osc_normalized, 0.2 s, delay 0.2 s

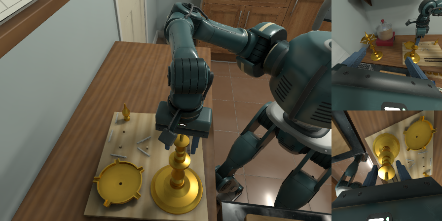R 507 -102 226, -1 -1 -100, 65 -76 0, 51. L 385 219 419, 82 -44 -37, -56 -74 -37, 110. Base. Camera 740 126 667, -45 -55 -70, -79 62 1

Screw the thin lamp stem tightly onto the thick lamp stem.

[0.000, 0.000, 0.000, 0.000, 0.001, -0.023, 1.00, 0.000, 0.000, 0.000, 0.000, 0.000, 0.000, -1.00, 0.000, 0.000, 0.000]
